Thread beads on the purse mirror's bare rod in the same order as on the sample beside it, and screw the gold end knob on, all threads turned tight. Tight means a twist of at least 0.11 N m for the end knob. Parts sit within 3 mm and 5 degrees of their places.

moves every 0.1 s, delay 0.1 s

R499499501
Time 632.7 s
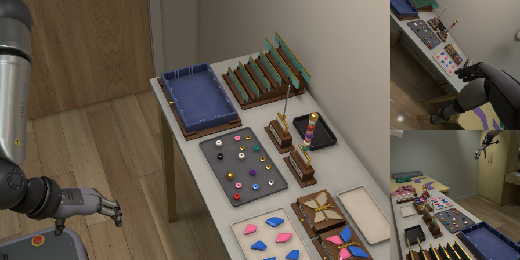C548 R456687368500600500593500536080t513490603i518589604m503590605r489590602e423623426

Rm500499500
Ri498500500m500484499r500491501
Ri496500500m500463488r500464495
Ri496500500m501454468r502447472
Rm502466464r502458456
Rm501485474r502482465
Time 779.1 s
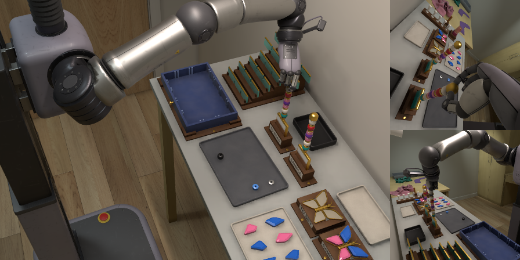C548 R564719488500600500498500400009t515524590i515554591m505537553r492535547e503659472

R498499500500448500500t499496500i500503500
R498498500500441500500i500503500e481452477
R498499500500439500500t500499500m500499504r500499504
R499499500500439500500i499501500m500500505
R498499500501441501500m500500506r500499505e491473463
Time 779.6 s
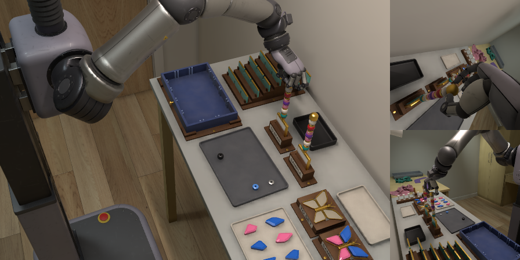C548 R564719487500600499571499430015t514520590i515558591m505537555r492534550e496640464

R498499501501448501500m500500505r500500504
R498500501501457500500t500504500i500496500m500500505r500500504
R499500501500470499500i500495500m500500503
R499499501500482500500t500504500i501495500
R499499501500492500500i501495500
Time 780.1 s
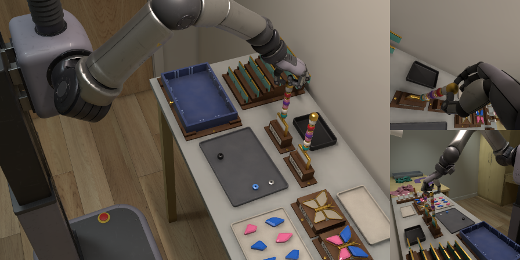C548 R564719487500600500600500491010t514523590i514555592m505537562r492534556e494632449

R499499501500499500500t500500499i501498499
R499499501500509500500t500505498i501494497m500500498r500500498
R499499501500521500500t501510496i502490494m500500497
R499499501500538500500t501511496r500500497
R499499501500551500500t502512495i502488494m500500497
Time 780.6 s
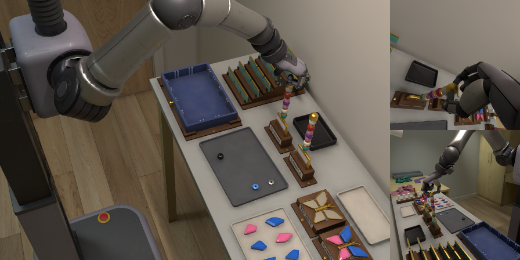C548 R564719487500600500598500480008t514524590i516553591m505537560r492534554e494632450

R498499502500559499500t501512495r500500498e505522542
R498499502500562499500m500500497r500500498
R497499501500563500500r500500498
R497500501500561500500
R497500501500554501500t502511495m500500498r500500498
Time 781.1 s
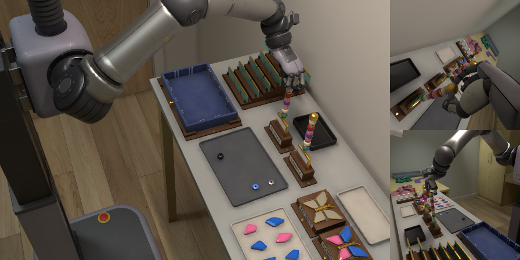C548 R564719488500600500535500406008t514525590i516553592m505537556r492534551e499646468

R498500501499544500500t502509497i501491496
R498500500500530500500t500503499i500497499m500500499r500501500
R498500500500516500500t500499500i500501500m500500501r500500501
R499499500500496500500t500498500i500502500
R500499500500478500500t500496500i500503500e491476498
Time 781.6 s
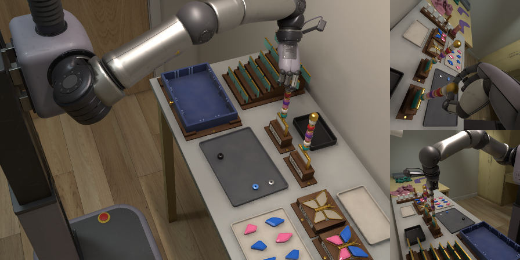C548 R564719488500600500492500400009t514524590i516554592m505537555r492534550e503658472

R500499499500460500500t500496501i500503500
R499498499500448500500t500498500
R498498499500441500500i499502500m500500503r500500502
R498498500500439500500m500500504r500500504
R499499500500439500500i499501500m500500505e486466468
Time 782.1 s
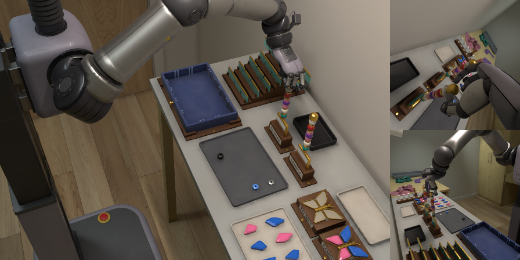C548 R564719488500600500557500418014t514520590i515558592m505537558r492534551e497643467

R499499501500440500500r500500503
R498500501500448500500i499500500m500500502
R498499501500457500500t501504500i500495500m500500501
R499499501501471500500t500505500
R500499501501482500500t500504500i500495500
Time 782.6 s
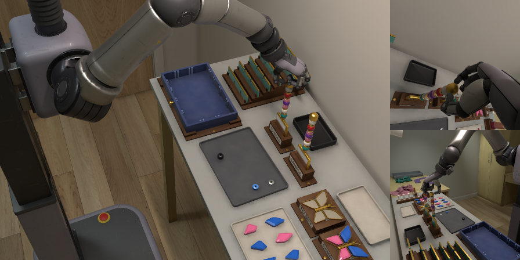C548 R564719487500600499599500484012t514522590i515556592m505537562r492534555e494632452

Ri500497500
R499499501500497500500t500501499i501496498
Rt501506497i502492495m500500497r500500498
Rt501510495i502488493
Ri502490495r500500497
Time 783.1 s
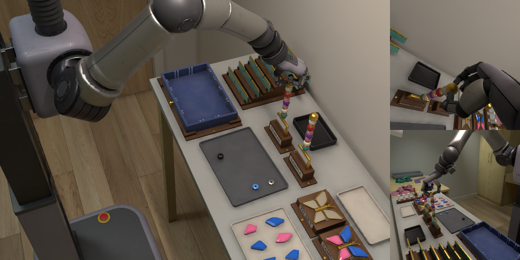C548 R564719488500600500600500496008t515524590i515553591m505537560r492534554e494632447

R499499501500502499500t500511496i502488495m500500497
R499499501500510499500r500500498
R498500501500521500500t501511495m500500497r500500498
R498500501500538500500m500500497r500500498e498506532
R498500501500551500500
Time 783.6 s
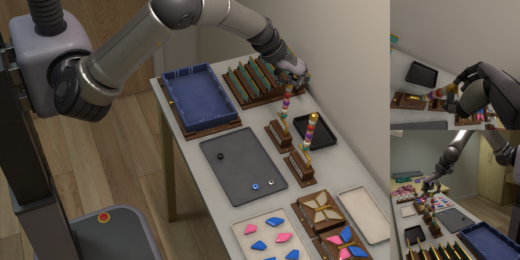C548 R564719488500600500598500480008t514524590i515553592m506537556r492534551e494632450

R498500501499559500500m500500498r500500498
R498500502500562500500
R498500502500563500500e514539535
R498500501500561500500m500501499r500501499
R497500501500554501500
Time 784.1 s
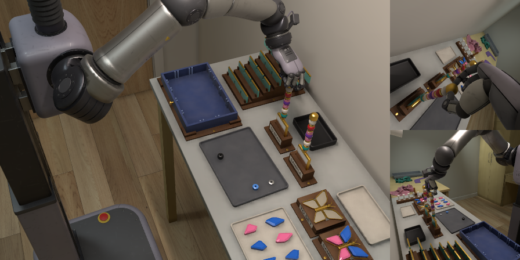C548 R564719488501600500543500410008t514524590i515553592m506537554r492534548e497642466

R498500501500544501500t501509497i502491496
R498500501500530500500t500503499i500497499
R498500500500516500500t500499500i500501500m500499501r500499501
R499500499500496500500t500498500i500502500
R500500499500478500500t500496500i500503500
